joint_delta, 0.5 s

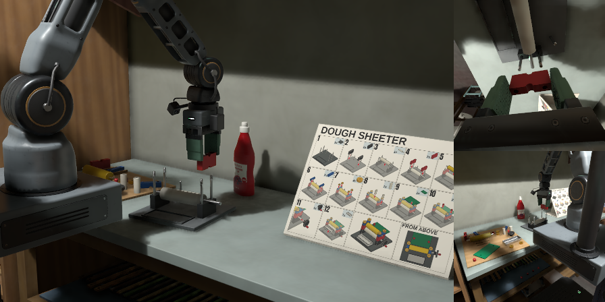R joints 15 20 121 0 39 66, 431 -97 164, 0 0 -100, 99 17 0, 60. Torso joints 450. Base. Camera -605 -1067 483, 74 64 -22, 66 -75 0

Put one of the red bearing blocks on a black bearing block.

R499517503500480501490 B500500500
